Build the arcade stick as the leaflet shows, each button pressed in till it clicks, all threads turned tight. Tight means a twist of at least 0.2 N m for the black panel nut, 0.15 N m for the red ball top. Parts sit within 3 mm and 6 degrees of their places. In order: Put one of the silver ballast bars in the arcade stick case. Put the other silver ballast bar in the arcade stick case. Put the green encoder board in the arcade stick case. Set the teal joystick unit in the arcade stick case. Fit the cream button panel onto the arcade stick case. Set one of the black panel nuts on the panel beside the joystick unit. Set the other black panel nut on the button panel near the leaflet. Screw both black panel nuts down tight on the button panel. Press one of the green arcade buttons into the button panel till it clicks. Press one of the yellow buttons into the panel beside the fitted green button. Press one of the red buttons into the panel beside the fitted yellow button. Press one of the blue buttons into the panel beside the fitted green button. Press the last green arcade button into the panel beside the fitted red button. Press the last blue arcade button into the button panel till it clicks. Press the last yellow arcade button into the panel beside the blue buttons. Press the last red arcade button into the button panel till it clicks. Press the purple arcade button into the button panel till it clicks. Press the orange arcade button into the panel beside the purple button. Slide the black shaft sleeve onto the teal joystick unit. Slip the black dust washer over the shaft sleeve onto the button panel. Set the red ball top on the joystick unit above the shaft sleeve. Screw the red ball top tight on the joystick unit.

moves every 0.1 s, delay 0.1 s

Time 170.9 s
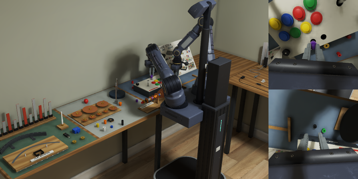C526 R586819948500600500446500416029e633698933 L539822976500600500402500479013e537742900

hold
R500499499
L500499498
L501500498
L502502498
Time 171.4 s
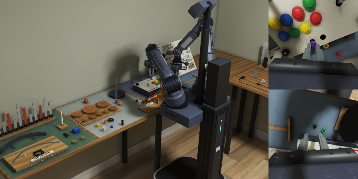C526 R586819948500600500446500416029e633698933 L539822976500600500402499479013e536742900

L502505498
L500507498
L500508499
L500509499
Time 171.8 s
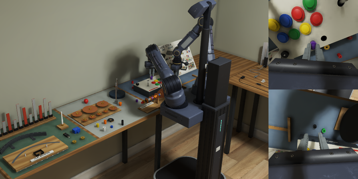C526 R586819948500600500446500416029e633698933 L539826975500600500402500479013e536743901

L500509499
L500509498
L500511498
L500513497
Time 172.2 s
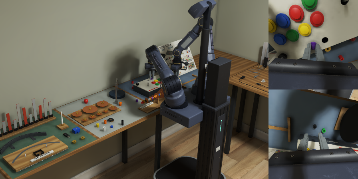C526 R586819948500600500446500416029e633698933 L539829975500600500402500479013e536745901

L500516497
L500519496
L500519496499500499500
hold
